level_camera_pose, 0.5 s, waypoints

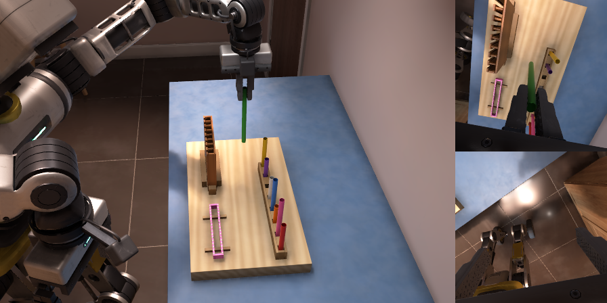R -187 554 355, 0 100 0, -26 0 -97, 110. L 42 638 928, 1 100 -1, 100 -1 9, 11. Base. Camera 1754, 0 66 75, 100 0 0
R453638339500600500474500403110 L511659482501600499600499509011 B500500500

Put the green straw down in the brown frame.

L487655506500600500600500509011
